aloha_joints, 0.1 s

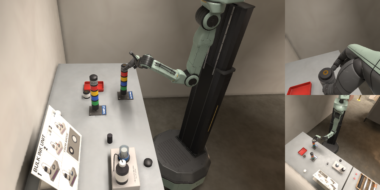R joints 19 -3 123 -55 -99 118, 408 -323 270, 44 -55 -71, -78 -63 0, 31, tips 20 21 149, 20 87 149, 8 54 76, -14 52 68. Torso joints 755. Base. Camera 1097 879 1106, -45 -65 -61, -85 52 8
[0.336, -0.048, 2.148, -0.956, -1.724, 2.054, 0.27, 0.020, 0.021, 0.149, 0.020, 0.087, 0.149, 0.008, 0.054, 0.076, -0.014, 0.052, 0.068, 0.755, 0.000, 0.000, 0.000]

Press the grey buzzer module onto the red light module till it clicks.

[0.266, -0.079, 2.236, -0.990, -1.789, 2.020, 0.32, 0.021, 0.016, 0.149, 0.020, 0.094, 0.149, 0.008, 0.053, 0.080, -0.014, 0.051, 0.071, 0.755, 0.000, 0.000, 0.000]
